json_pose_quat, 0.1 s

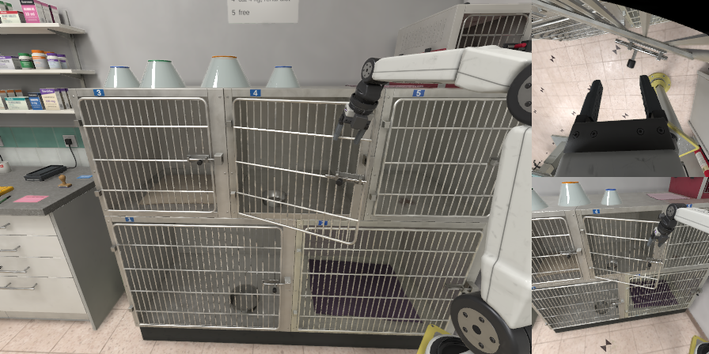R 499 -234 1335, 37 -15 -91, -72 -67 -18, 51. Camera 176 415 1485, 66 -65 -37, -70 -71 0
{"arm": {"position": [0.499, -0.234, 1.335], "rotation": [0.007, -0.890, 0.407, -0.207], "gripper": 0.051}}

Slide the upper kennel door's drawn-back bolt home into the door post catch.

{"arm": {"position": [0.500, -0.235, 1.299], "rotation": [-0.001, -0.855, 0.475, -0.210]}}
